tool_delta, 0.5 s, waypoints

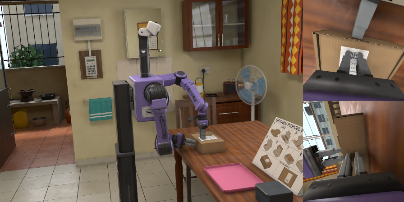R 247 670 2003, 97 23 7, -22 97 -4, 13. L 309 635 2013, 0 100 0, -17 0 98, 21. Base. Camera 1476, -1 18 98, 100 6 0

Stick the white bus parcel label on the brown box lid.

R500500501500500500501 L516500501500501500500 B500500500
